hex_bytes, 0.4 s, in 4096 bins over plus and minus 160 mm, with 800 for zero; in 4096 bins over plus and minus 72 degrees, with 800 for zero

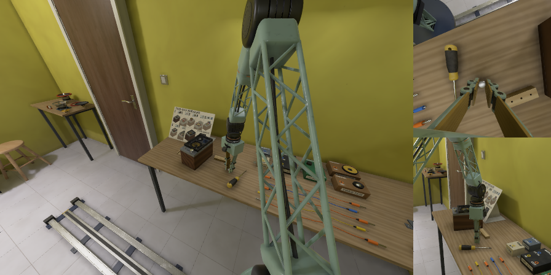R 158 693 692, 0 100 0, -57 0 82, 21. Base. Head -24 32. Camera 722, 0 54 84, 100 0 0

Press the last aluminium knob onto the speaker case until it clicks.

93994A5067ED7F57B9F09800800800800800
